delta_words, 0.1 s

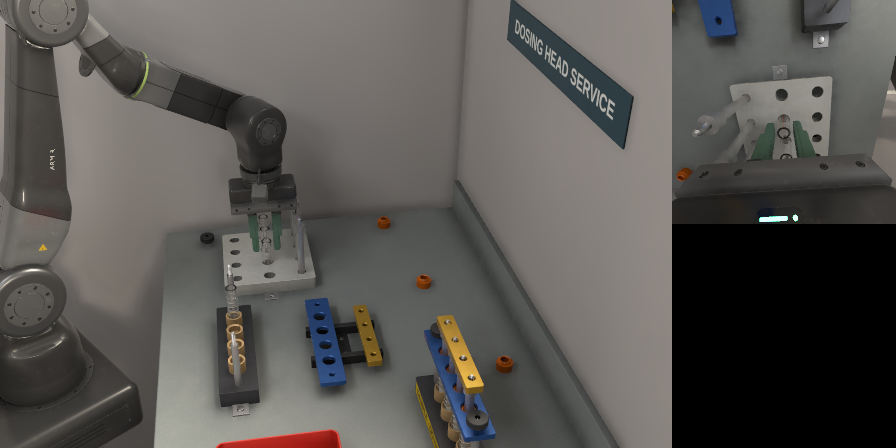R -137 747 1190, 0 100 0, -99 0 -15, 25. Camera 809, -1 51 86, 100 2 0

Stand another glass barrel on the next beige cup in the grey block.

R right 0 close 13
